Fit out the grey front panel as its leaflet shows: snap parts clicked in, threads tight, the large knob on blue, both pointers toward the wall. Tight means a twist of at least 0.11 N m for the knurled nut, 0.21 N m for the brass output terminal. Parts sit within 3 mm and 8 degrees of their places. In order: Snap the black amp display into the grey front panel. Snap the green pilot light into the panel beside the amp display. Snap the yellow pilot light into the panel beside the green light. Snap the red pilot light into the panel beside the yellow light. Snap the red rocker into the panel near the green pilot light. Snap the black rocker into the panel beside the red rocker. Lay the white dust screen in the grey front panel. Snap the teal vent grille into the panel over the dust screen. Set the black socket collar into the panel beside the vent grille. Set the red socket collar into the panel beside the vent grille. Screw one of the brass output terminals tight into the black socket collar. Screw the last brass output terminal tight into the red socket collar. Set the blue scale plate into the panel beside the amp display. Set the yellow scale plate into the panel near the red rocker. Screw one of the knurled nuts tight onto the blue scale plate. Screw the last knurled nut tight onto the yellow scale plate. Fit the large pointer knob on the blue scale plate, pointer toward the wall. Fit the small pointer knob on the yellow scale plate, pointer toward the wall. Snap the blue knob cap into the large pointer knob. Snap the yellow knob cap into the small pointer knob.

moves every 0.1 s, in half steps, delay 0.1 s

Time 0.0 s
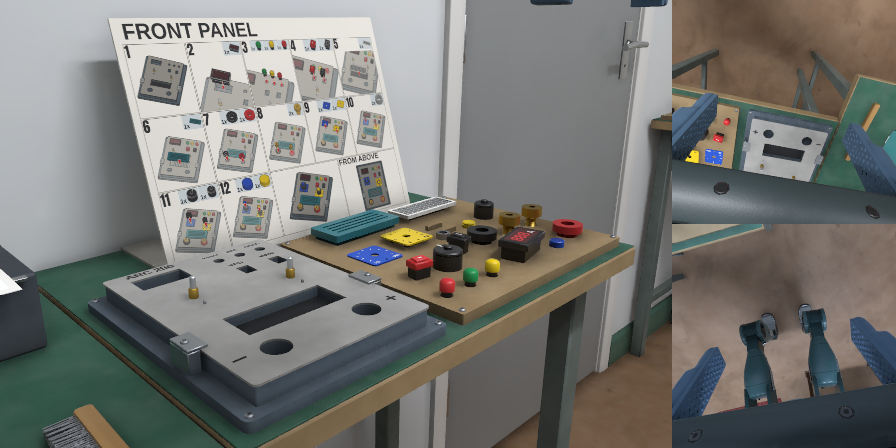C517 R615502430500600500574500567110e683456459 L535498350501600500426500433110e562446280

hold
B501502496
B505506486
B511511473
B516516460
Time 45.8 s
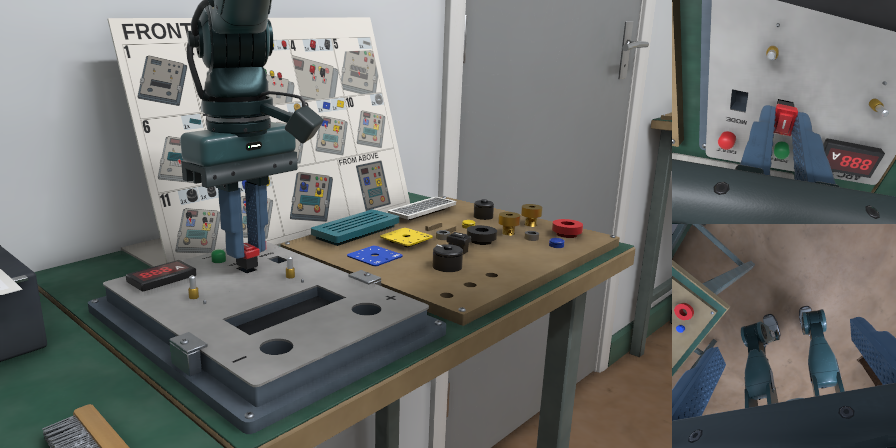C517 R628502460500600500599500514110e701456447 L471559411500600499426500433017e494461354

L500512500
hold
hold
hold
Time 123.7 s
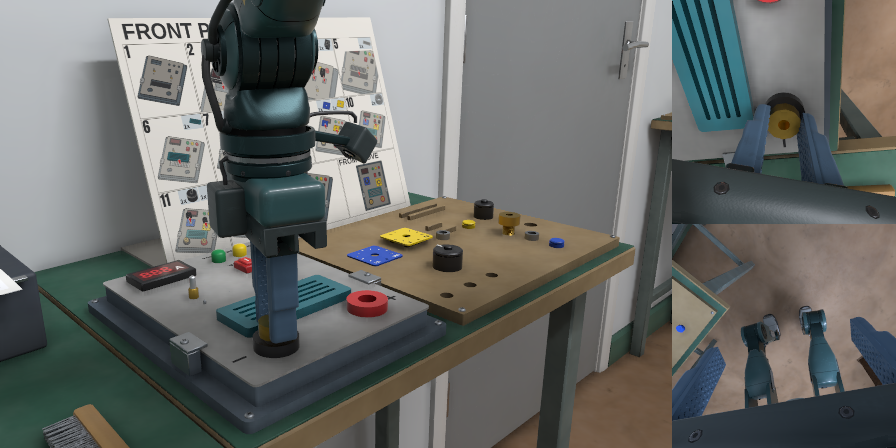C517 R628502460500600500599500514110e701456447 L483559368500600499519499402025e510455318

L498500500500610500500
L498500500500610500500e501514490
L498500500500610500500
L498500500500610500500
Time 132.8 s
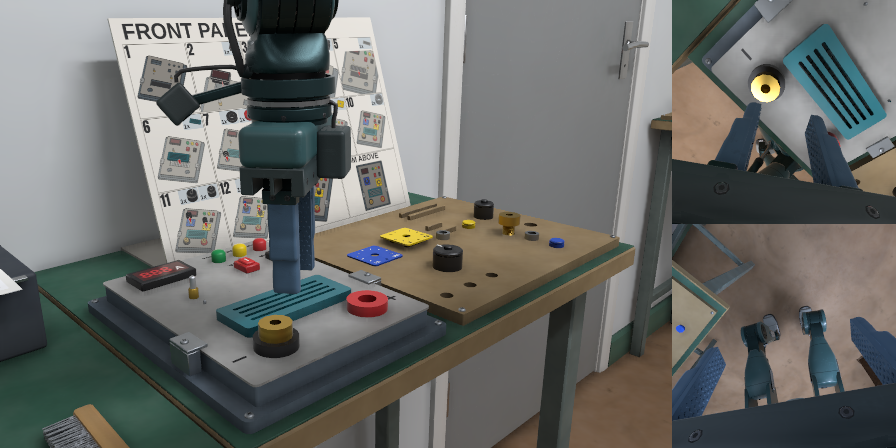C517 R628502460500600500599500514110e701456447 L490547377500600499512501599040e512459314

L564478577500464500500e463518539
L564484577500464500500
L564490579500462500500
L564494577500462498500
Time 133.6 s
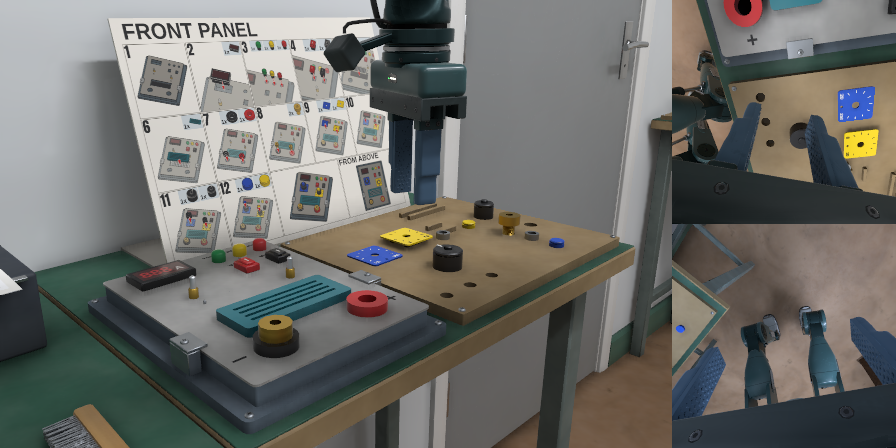C517 R628502460501600500599500514110e701456447 L518542411500600499458500591040e493477344

L564506579500464500500
L562510578500462500500
L562512578500462500500
L564516577502462500500e520560609
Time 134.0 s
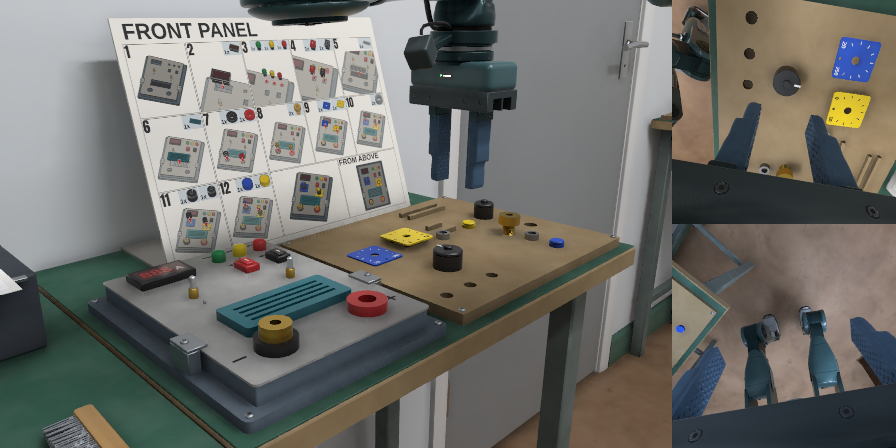C517 R628502460501600500599499514110e701456447 L532544428500600499434501575040e492495369

L564522577502464500500e530550604
L562528578500464500500e538546599
L558538572500466500500
L551544562502472500500
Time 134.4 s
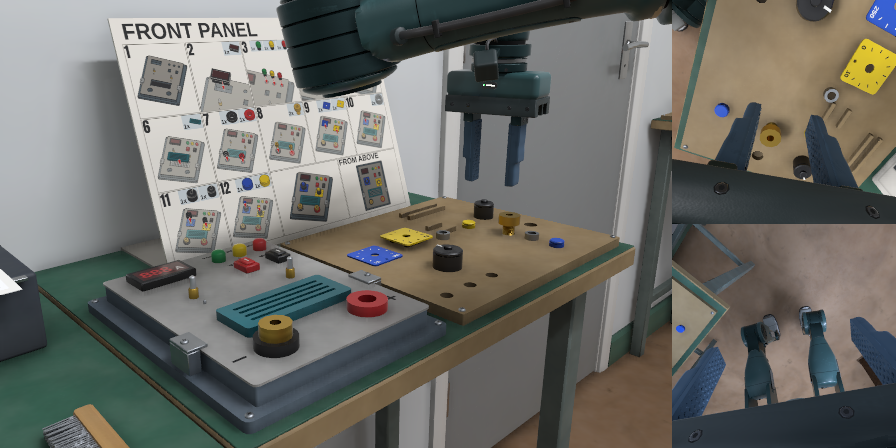C517 R628502460501600500599499514110e701456447 L547549445500600499416501554040e500505390

L533544540502482500500
L515538519502490500500
L504522506
hold
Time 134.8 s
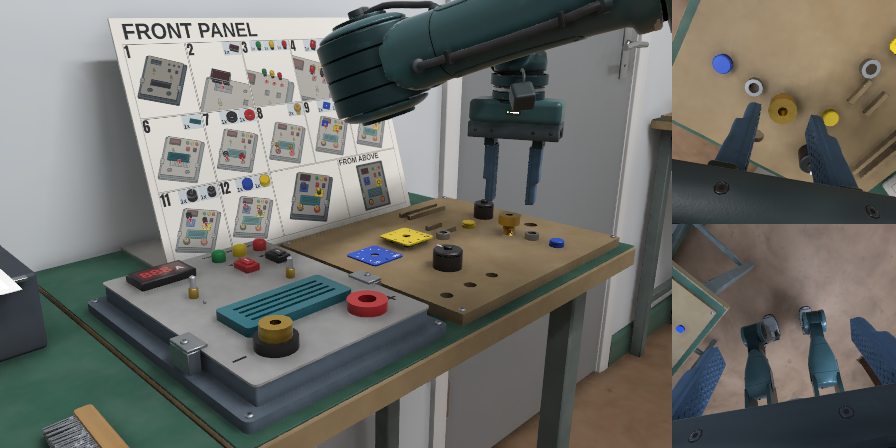C517 R628502460500600500599500514110e701456447 L553558452499600499410500543040e504510396

L500500500
hold
L500502500
L500512500
L500520500
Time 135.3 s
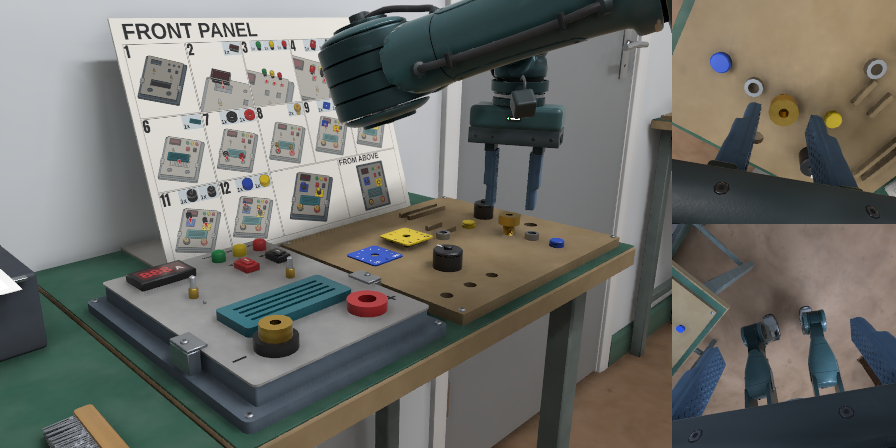C517 R628502460500600500599500514110e701456447 L553559452500600500410500543040e504510396

L500522500
L500520500
L500512500
L500506500
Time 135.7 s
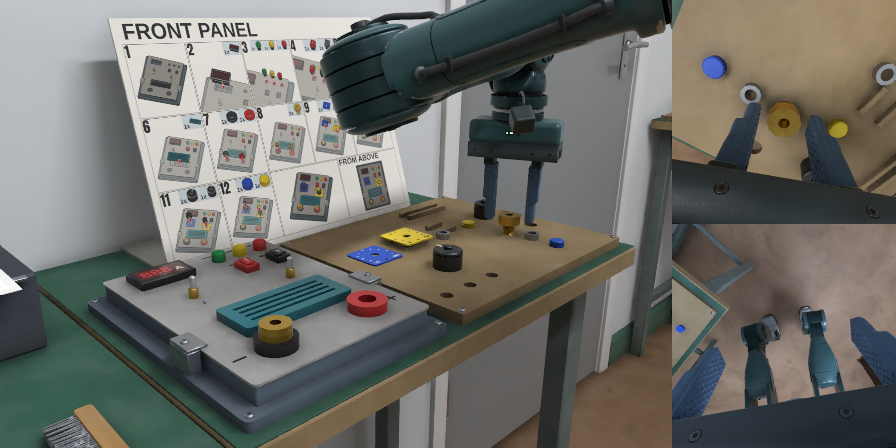C517 R628502460500600500599500514110e701456447 L553563452500600500410500543040e504512395

hold
hold
L500498500500500500460
hold
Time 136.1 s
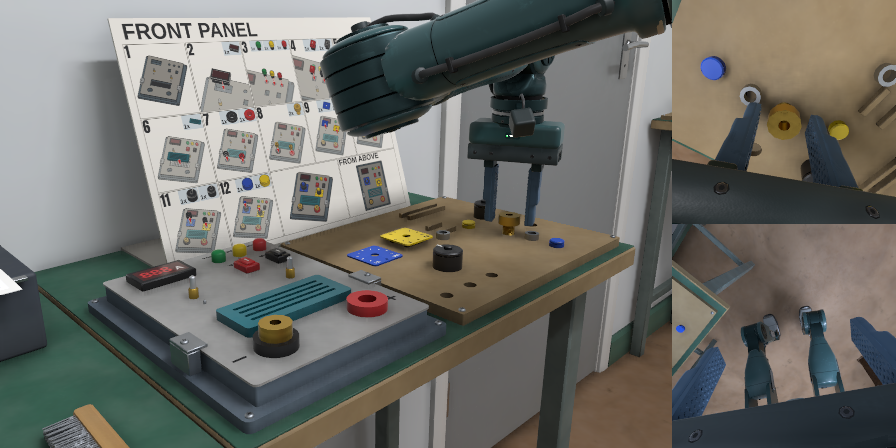C517 R628502460500600500599500514110e701456447 L553563452500600500410500543038e504512395

hold
hold
hold
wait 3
L498478496500498500500
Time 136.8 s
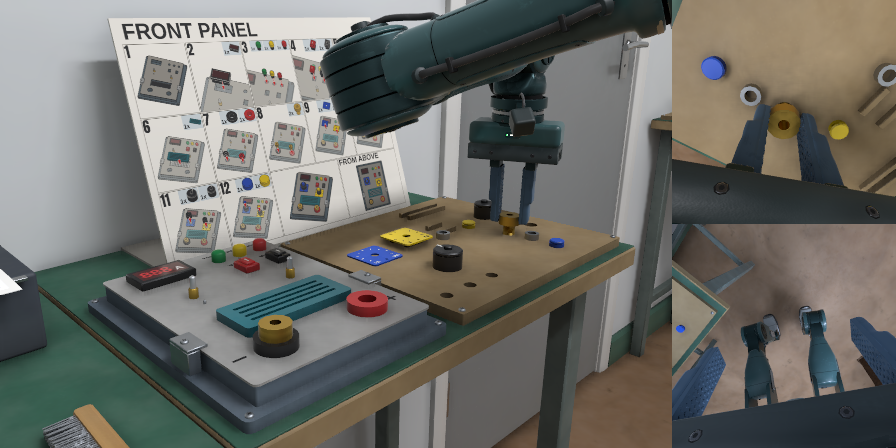C517 R628502460500600500599500514110e701456447 L553563452500600500410500543025e504512395

L491456491500494500500
L480448473500484500500
L466454454500472500500
L460464443498466498500
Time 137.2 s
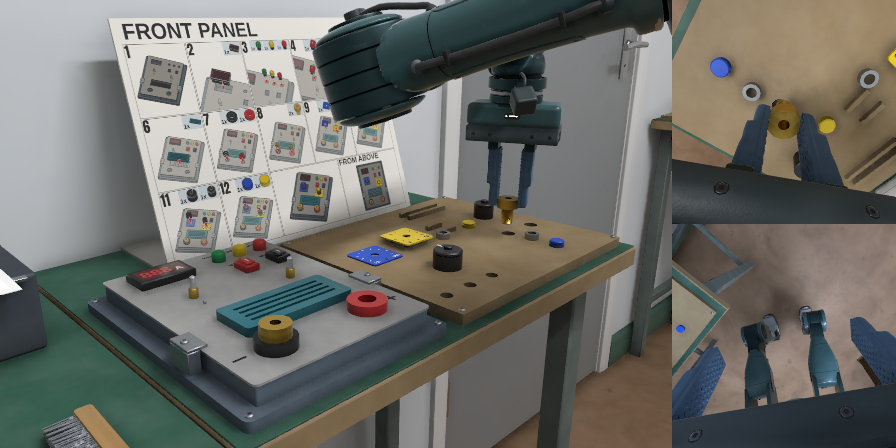C517 R628502460500600500599500514110e701456447 L550554448500600500406500535025e500507390

L457476439498464498500
L457482439500464500500
L457486441500464500500
L455490441498464500500
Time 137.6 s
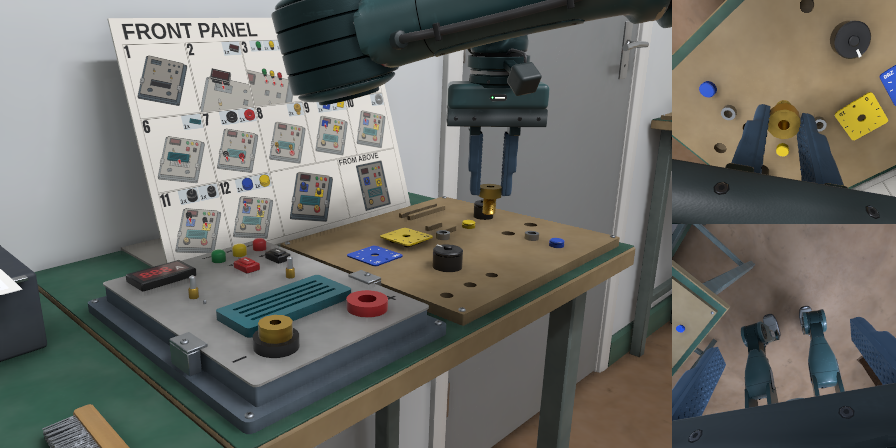C517 R628502460500600500599500514110e701456447 L540549435500600500400500508025e493499374

L455492441498464500500
L455492441500464500500
L457494441500464500500
L457496441500464500500
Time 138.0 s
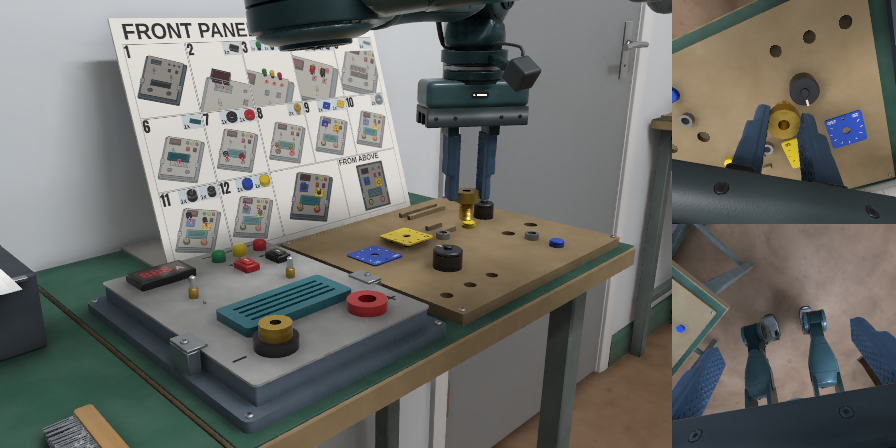C517 R628502460500600500599500514110e701456447 L530547422500600500402500480025e491487356

L457498441500464500500
L455500441500464500500
L455502441498464500500
L455502441498464500500e527446436
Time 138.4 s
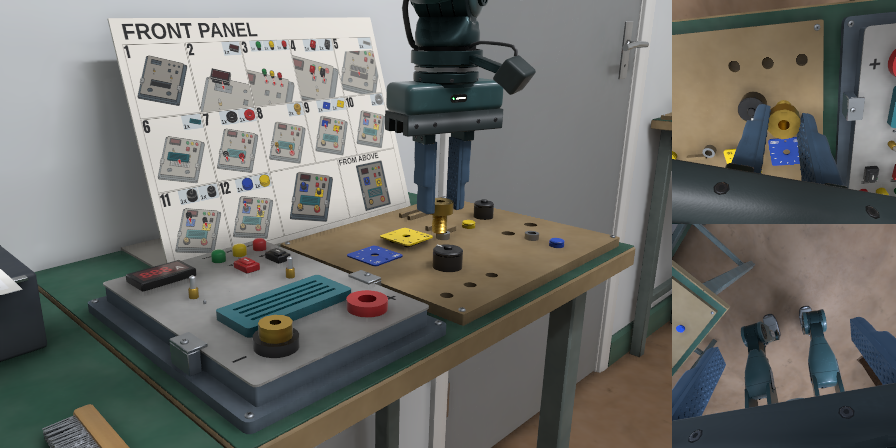C517 R628502460500600500599500514110e701456447 L520547409500600500411500454025e495471340

L455502441500464500500
L457504441500464500500
L457508441500464500500
L458512443500466500500
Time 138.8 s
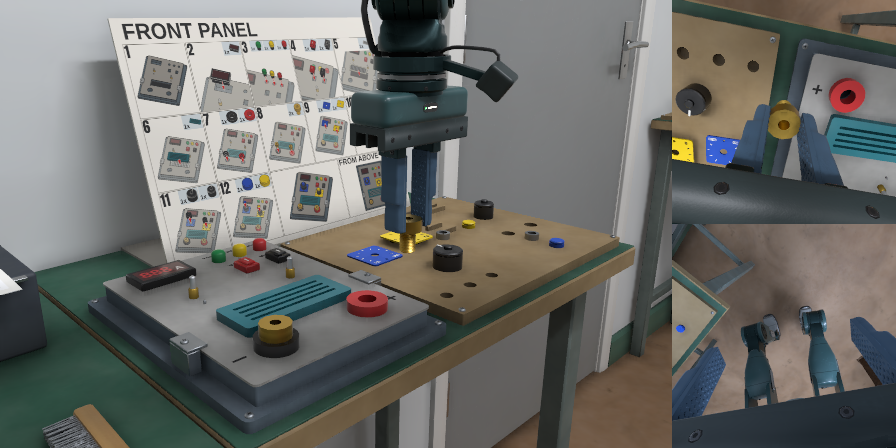C517 R628502460500600500599500514110e701456447 L511548396500600499427500431025e502460327

L460514449500468500500
L469514460498476500500
L480516473498484500500
L491510487
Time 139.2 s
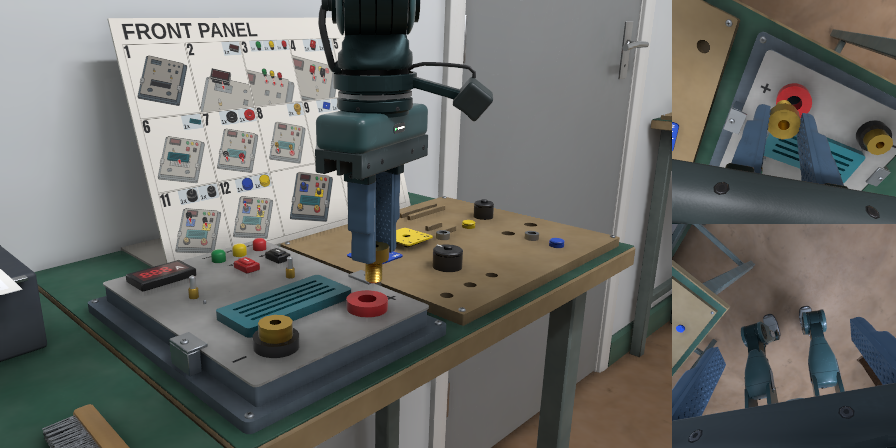C517 R628502460500600500599500514110e701456447 L503551386501600499444500417025e506456323

L498502496500498502500
hold
hold
L500504502
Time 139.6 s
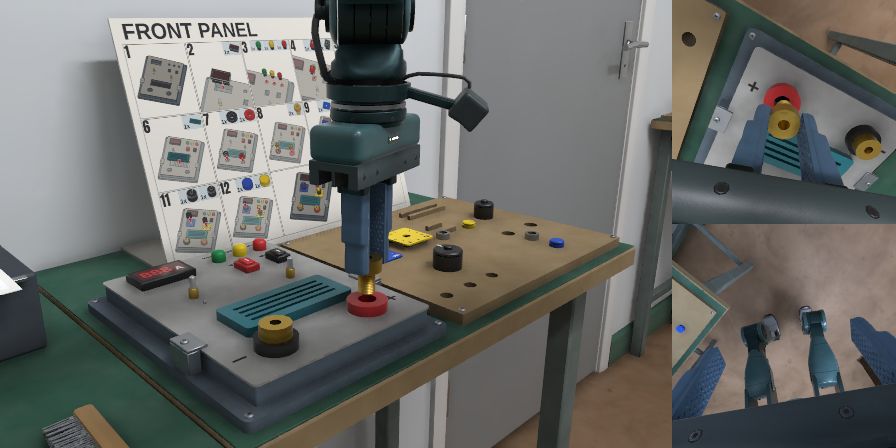C517 R628502460500600500599500514110e701456447 L502552385500600499445499416025e506456323

L500510502
L500516500
L500518500
L500510500
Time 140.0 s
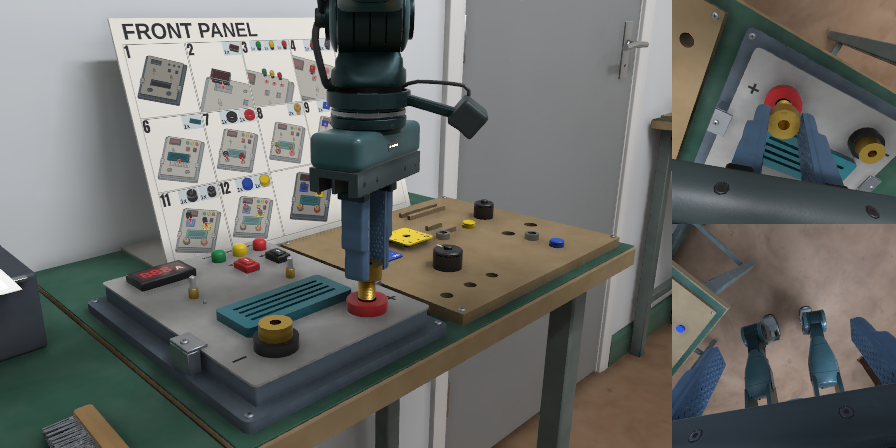C517 R628502460500600500599500514110e701456447 L502555385500600499445499416025e505457324

L500502500
hold
hold
L500510500
L500518500500506498500
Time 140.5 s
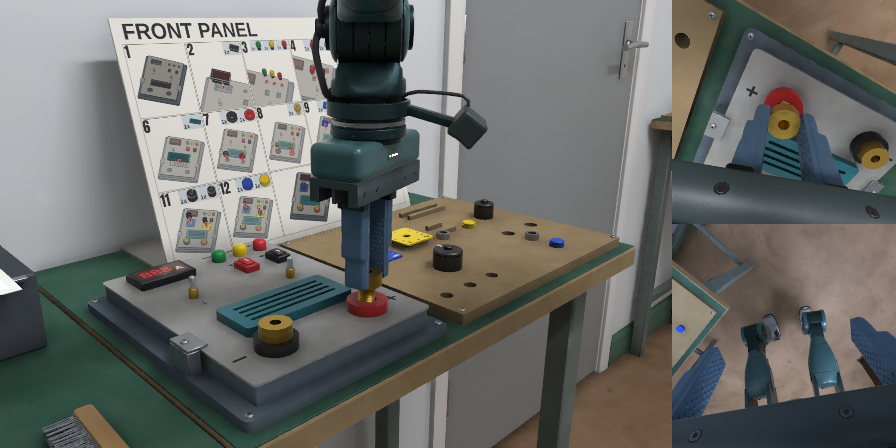C517 R628502460500600500599500514110e701456447 L502556385500600499445499416025e505457325

L500514500500532498500
L500504500500562500500
L500504500500586500500e500504498
L500504500502602500500
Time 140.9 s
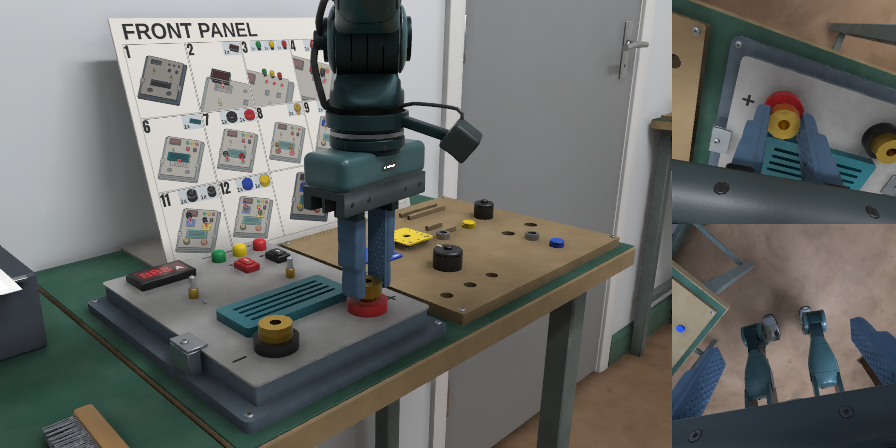C517 R629502460500600500599500514110e701456447 L502558385500600499422500438025e504458325

L500504500502610500500
L500504500500610500500
L500504500500610500500
L500504500500610500500e500502496
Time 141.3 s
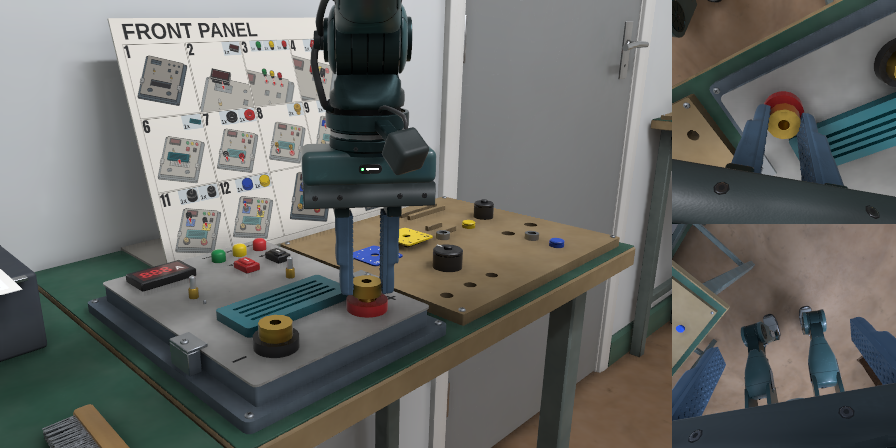C517 R629502460500600500599500514110e701456447 L502558385500600499401500515025e504457326

L498504500500610500500
L498504500500610500500
L498504500500610500500
L498504500500612500500
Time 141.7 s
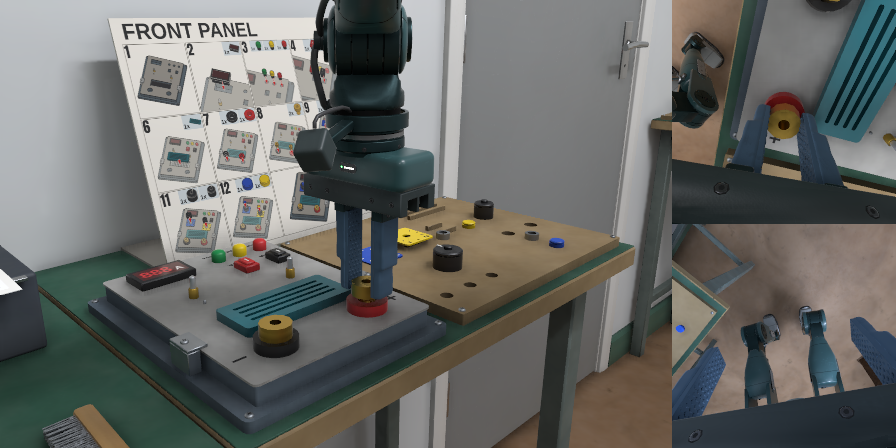C517 R629502460500600500599500514110e701456447 L502558385500600499444501583025e504457326

L498504500500612500500e498504498
L498504500500610500500
L498504500500610500500
L498504500500610500500
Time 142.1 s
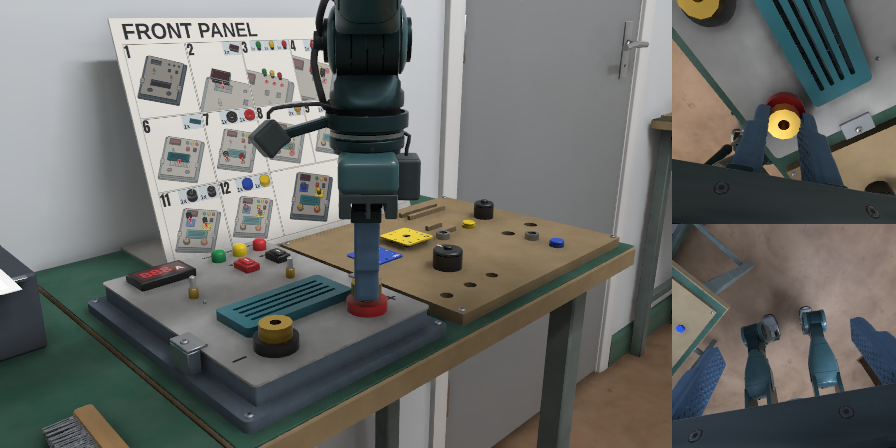C517 R629502460500600500599500514110e701456447 L502558385500600499524501597025e504457326

L498504500500610500500
L498504500500608500500e500504500
L498504500500596500500
L498504500500578500500
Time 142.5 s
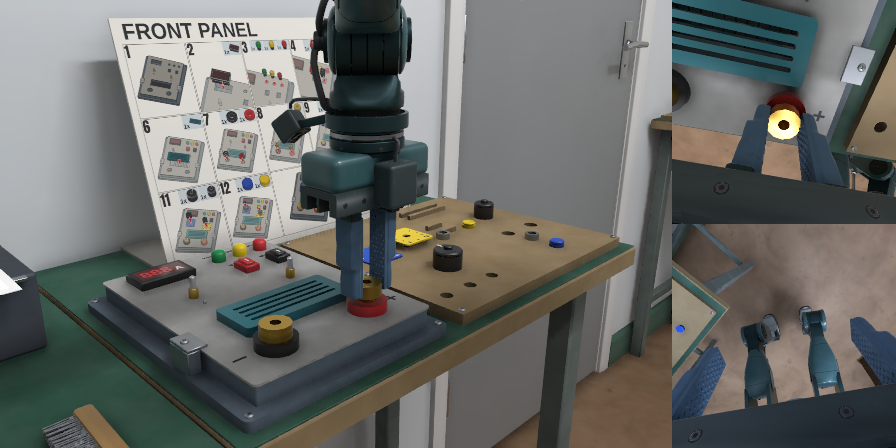C517 R629503460500600500599500514110e701456447 L502558385500600499587500550025e504457326

L498504500500544500500
L498504500500516500500
hold
hold
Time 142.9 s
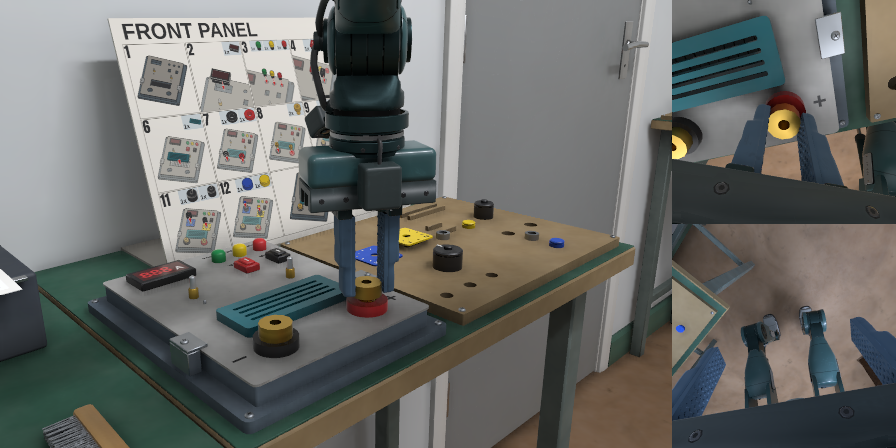C517 R629502460500600500599500514110e701456447 L502558385500600499597500524025e504457326

L498504500500500500510
L498504500500500500509
hold
hold
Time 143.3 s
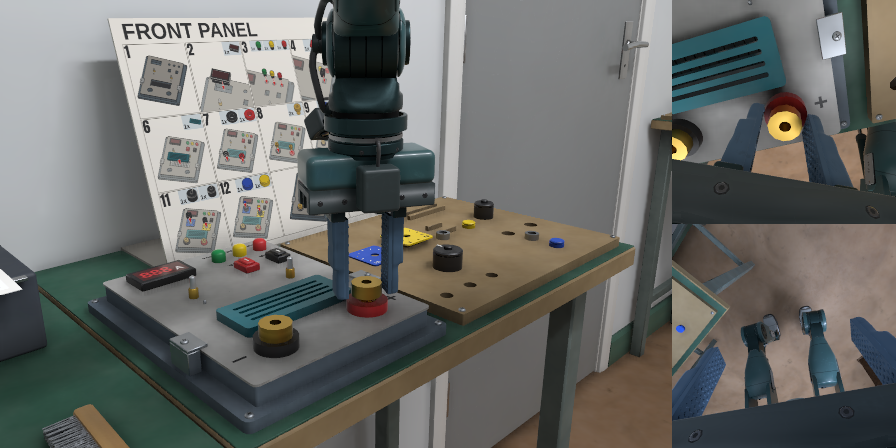C517 R628502460500600500599500514110e701456447 L502559385500600499597500524034e504457326

L500498500500496500500
L500500500500472500500
L500500500500442500500
L500500500500416500500e500504498
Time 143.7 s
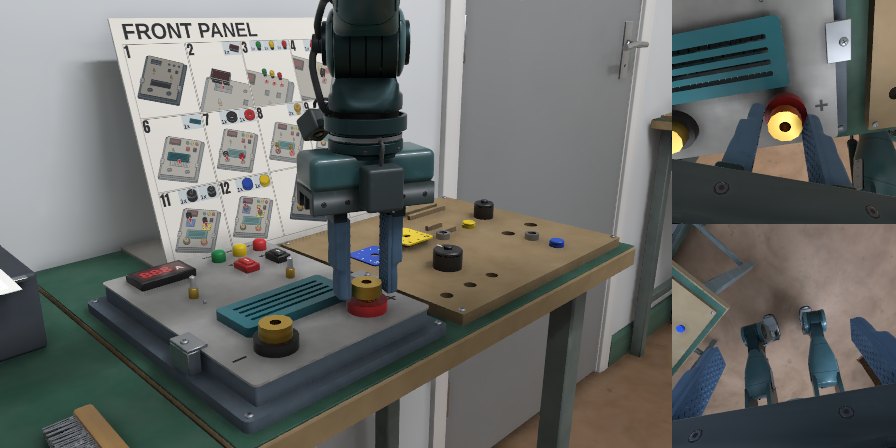C517 R628502460500600500599500514110e701456446 L502559385500600499589500545034e504457327

L500500500500400500500
L500500500500394500500
L500500500500392500500
L500500500500390500500e500504496
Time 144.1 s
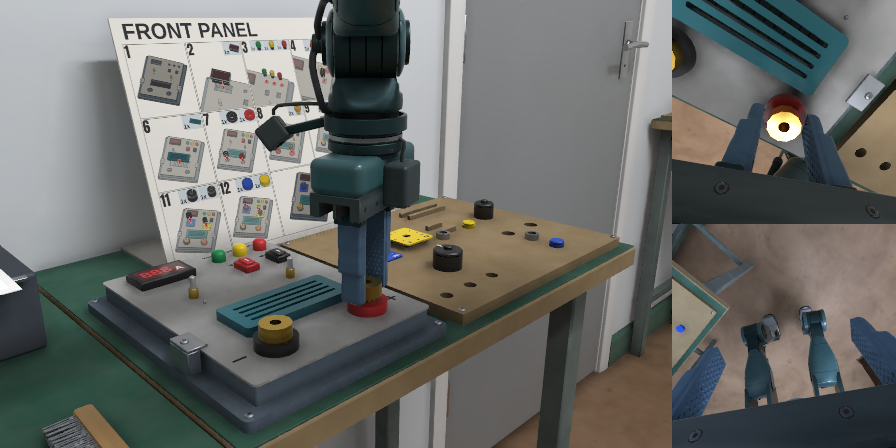C517 R628502460500600500599500514110e701456446 L502559385500600500531500595034e504457326

L500500500500390500500
L500500500500392500500
L502500500500392500500
L502498500500392500500e500504498
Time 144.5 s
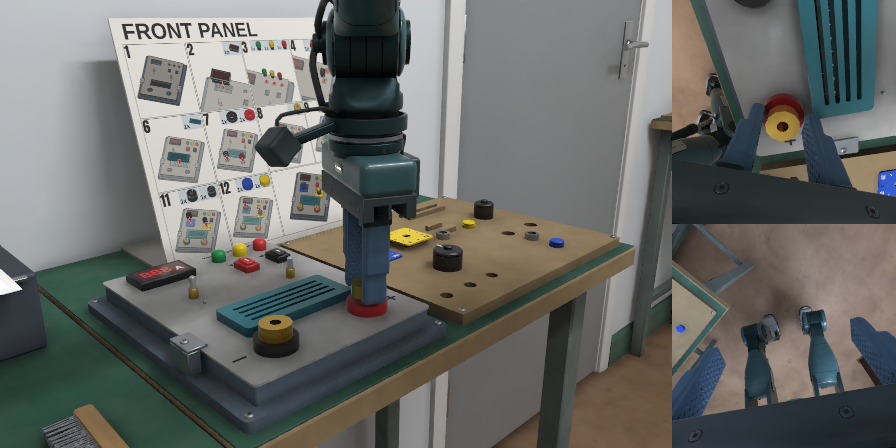C517 R628502460500600500599500514110e701456447 L502559385500600500450500587034e504457326

L500498500500392500500
L500500500500390498500
L500502500500390498500
L500500500500390500500e500504498
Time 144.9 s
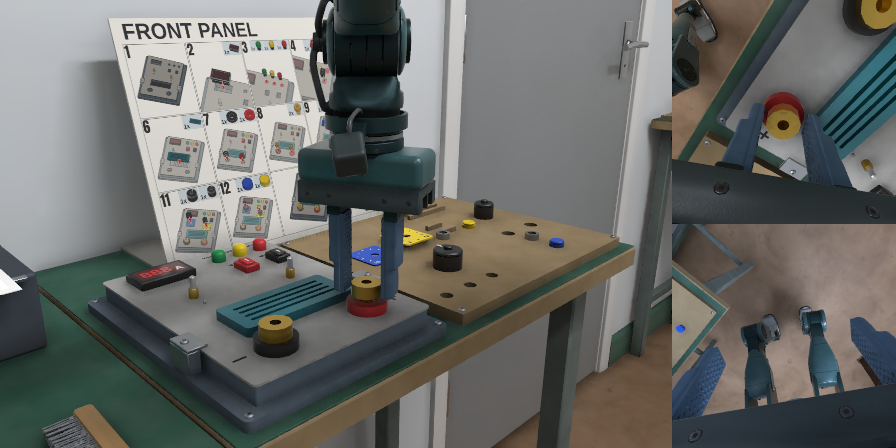C517 R628502460500600500599500514110e701456447 L502559385501600499402501522034e504457326

L500500500500392500500
L500500500500392500500
L500500500500390500500
L500500500500392500500e500508498
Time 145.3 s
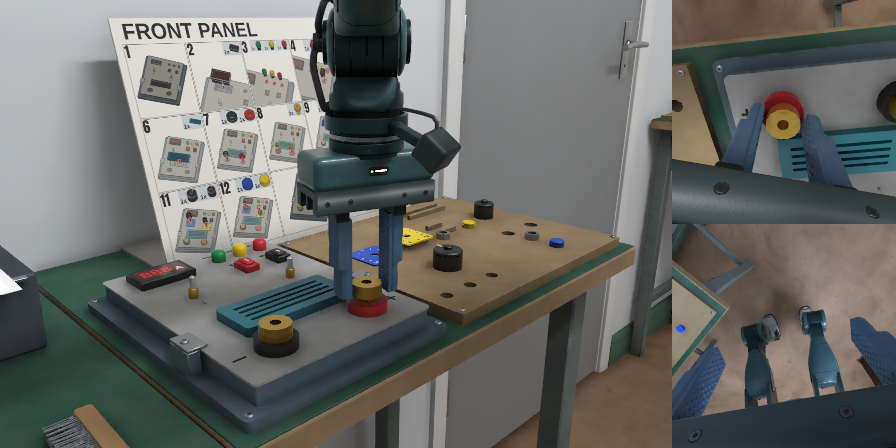C517 R628502460500600500599500514110e701456447 L502559385500600500418500443034e504458326

L500500500500392500500
L500500500500390500500
L500498500500392500500
L500498500500392500500
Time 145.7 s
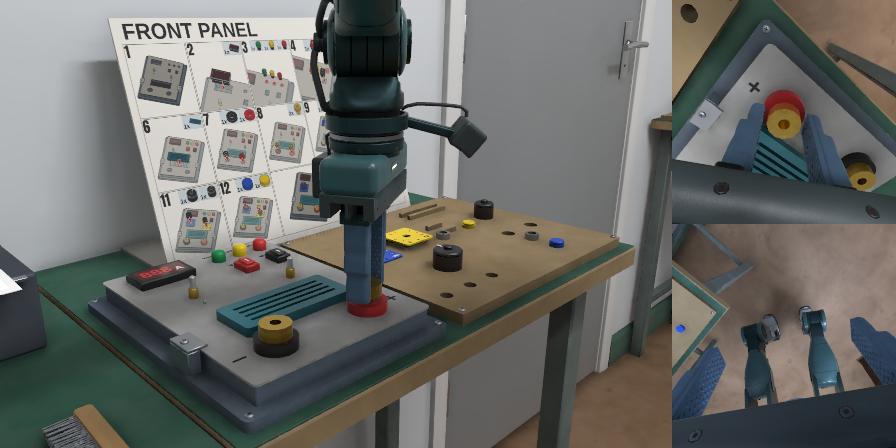C517 R628502460500600500599500514110e701456447 L502558385500600499486499401034e504458325

L500500498500390500500e502504496
L500500500500390500500
L500500500500394500500
L500500500500410500500
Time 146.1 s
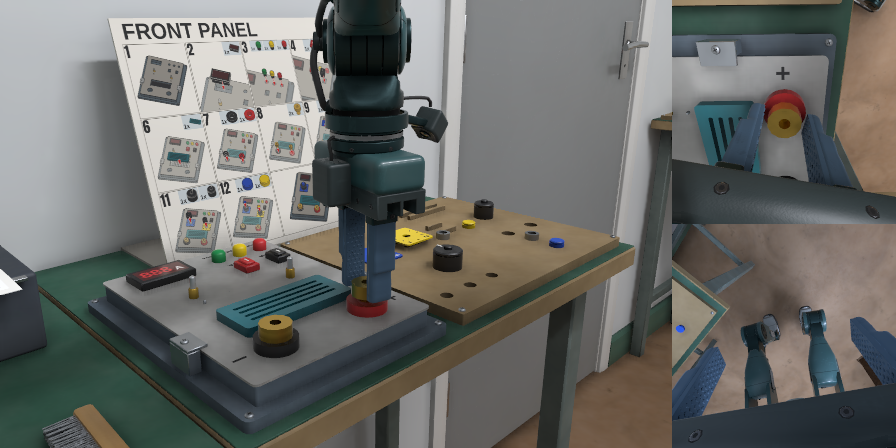C517 R628502460500600500599500514110e701456446 L502558385500600499564499423034e504458325

L500500500500430500500
L500500500500460500500
L500500500500486500500
hold
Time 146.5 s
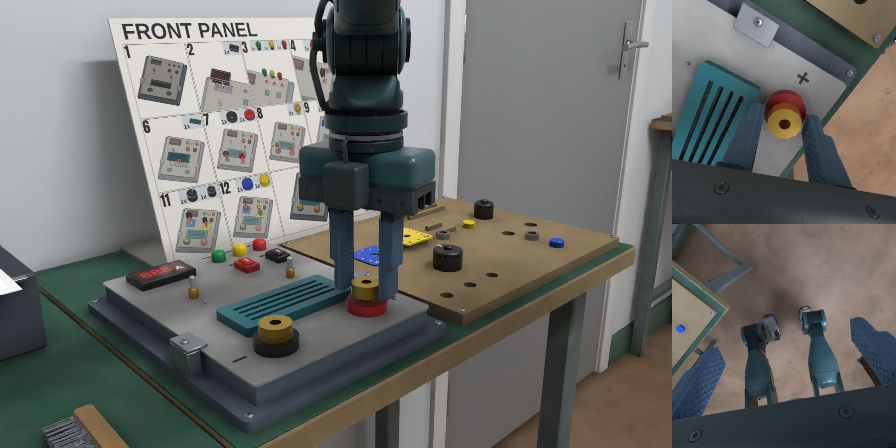C517 R628502460500600500599500514110e701456446 L502558385501600499586499449034e504458325

L500500500500500500466
hold
hold
hold
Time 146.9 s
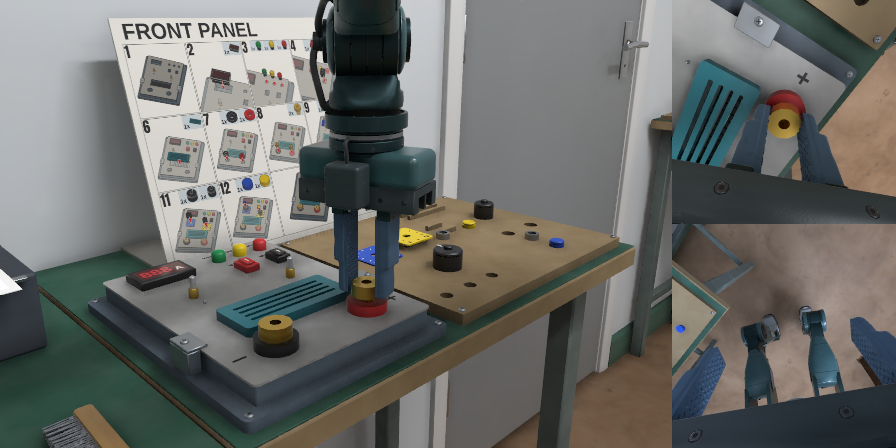C517 R628502460500600500599500514110e701456446 L502558385501600499586499449025e504458325

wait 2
L500500500502530500500e501506492
L500500500502562500500
L500500500500584500500
L500500500500600500500
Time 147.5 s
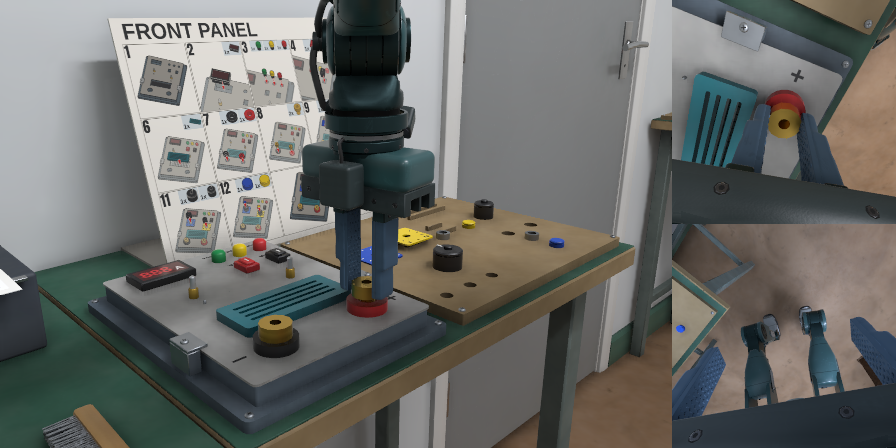C517 R628502460500600500599500514110e701456447 L502558385501600499566499425025e504459325

L500500500500608500500
L500500500500608500500
L500500500500608500500e500502498
L500500500500608500500
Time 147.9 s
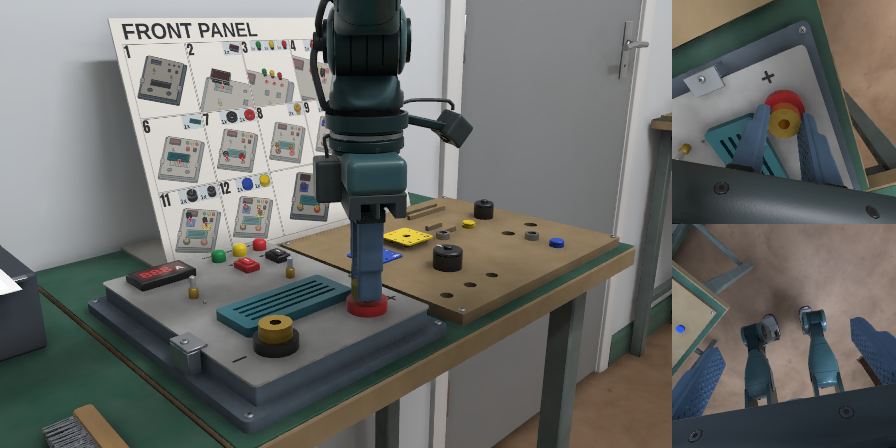C517 R628502460500600500599500514110e701456447 L502558385500600499491499400025e504458325

L500500500500610500500
L500500500500610500500
L500500500500610500500e500500500
L500500500500610500500
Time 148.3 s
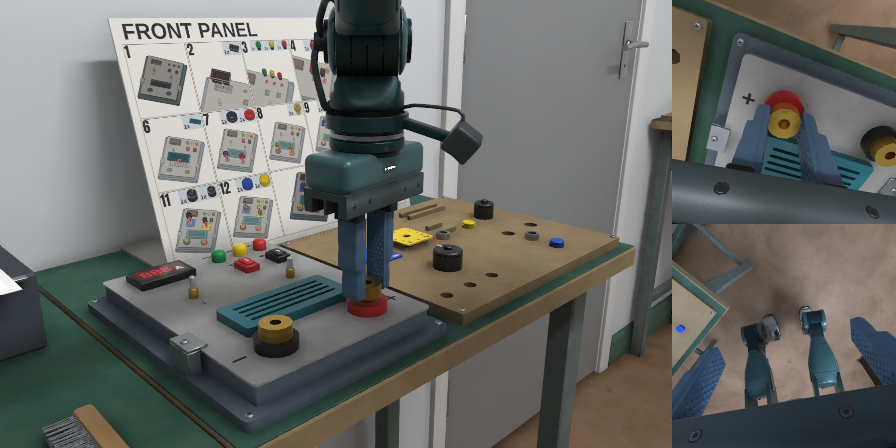C517 R628502460500600500599500514110e701456447 L502559385500600499420499439025e504458326

L500500498500608500500
L500500498500608500500e502500498
L500500498500610500500
L500500500500610500500
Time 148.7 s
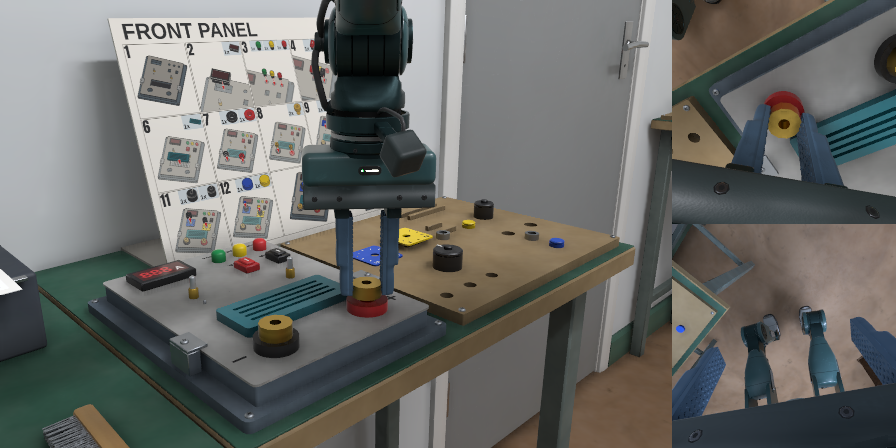C517 R628503460500600500599500514110e701456447 L502559385500600499402500518025e504458326

L500500500500608500500
L498500498500608500500e500504500
L498500498500610500500
L498500500500610500500
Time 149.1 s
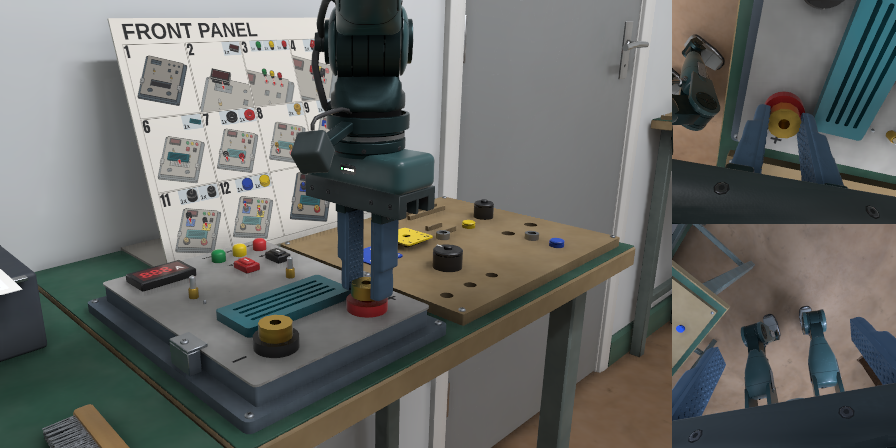C517 R628502460500600500599500514110e701456447 L502559385500600500447500585025e504458326

L498500500500608500500
L498500500500608500500
L498500500500610500500e500502500
L498500500500608500500
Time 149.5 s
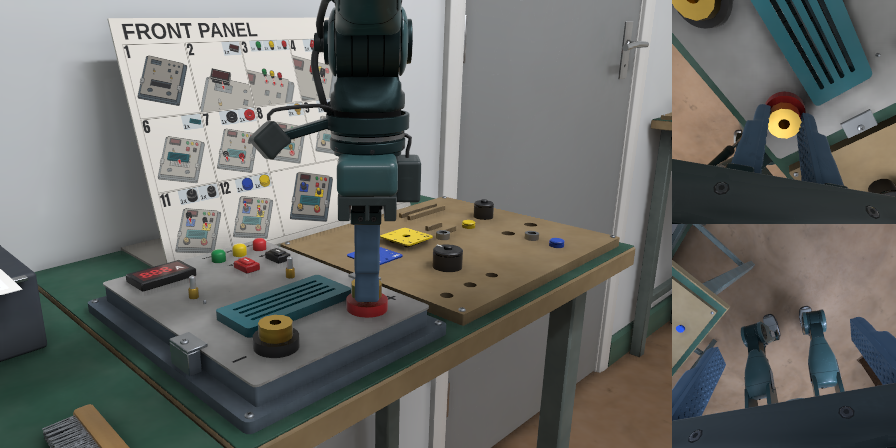C517 R628502460500600500599500514110e701456447 L502559385500600500527500596025e504457326

L498500500500608500500
L498500500500606500500
L498500500500592500500e500504498
L498500500500572500500
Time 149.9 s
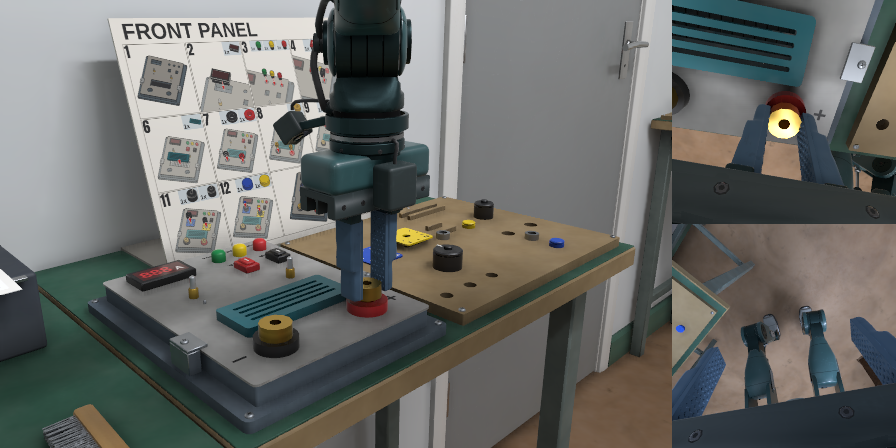C517 R628502460500600500599500514110e701456447 L502559385501600499588500548025e504457326

L498500500500542500500
hold
hold
hold
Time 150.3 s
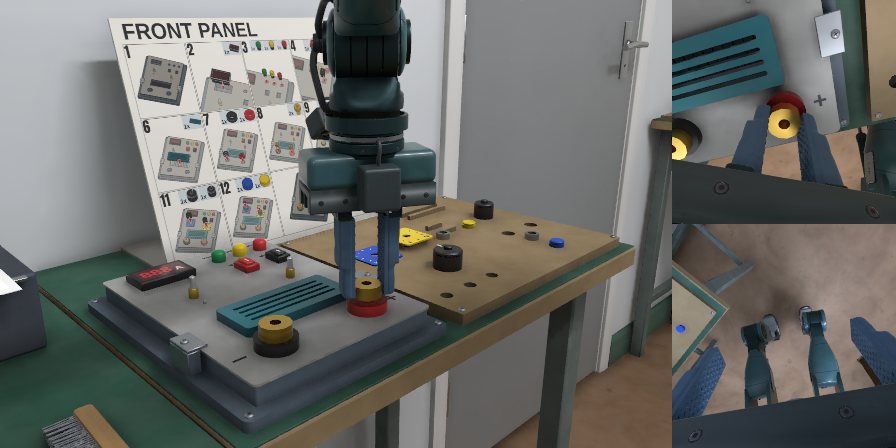C517 R628502460500600500599500514110e701456447 L502559385501600499597499524025e504457326

L498500500500498500510
L498500500500498500509
hold
L502500500500500500500
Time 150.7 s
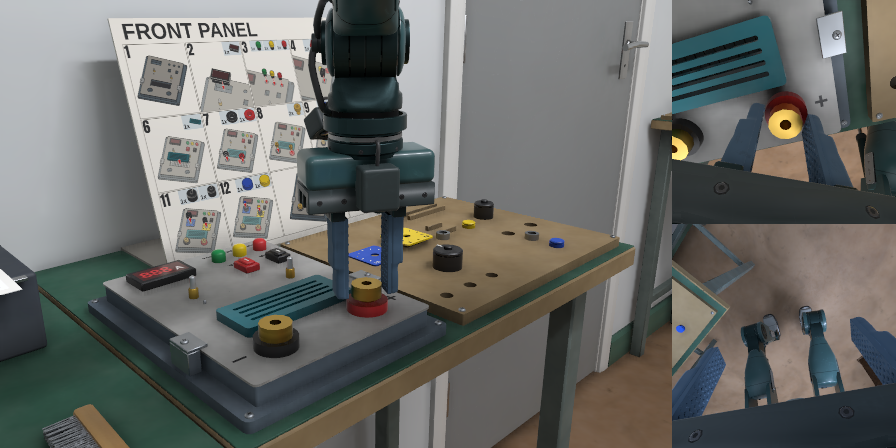C517 R628502460500600500599500514110e701456447 L502559385501600499597499524034e504457326

L502500500500484500500
L500500500500458500500
L500500500500430500500
L500500500500406500500
